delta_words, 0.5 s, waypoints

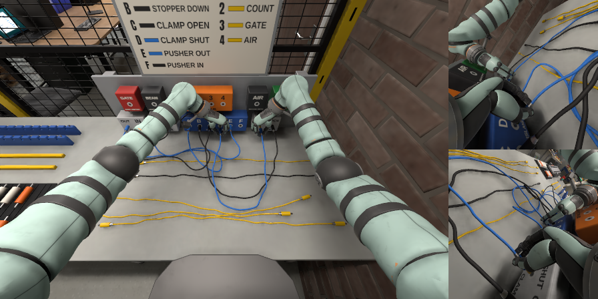R 149 486 467, 15 98 8, -98 16 -8, 6, tips 13 29 105, 19 46 106, 5 48 106. L -15 486 468, 9 99 9, -99 9 6, 6, tips 13 -29 105, 19 -47 105, 5 -48 106. Base. Head 0 45. Camera 551, 0 79 62, 100 0 0

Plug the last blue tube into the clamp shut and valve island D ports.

R right 1 up 1 away 16 tipaway 4 ccw 1 tipleft 1 close 6t502520492i498491496m500490495 L left 1 away 17 tipaway 4 close 6t502481493i498509496m500510495 B500500500
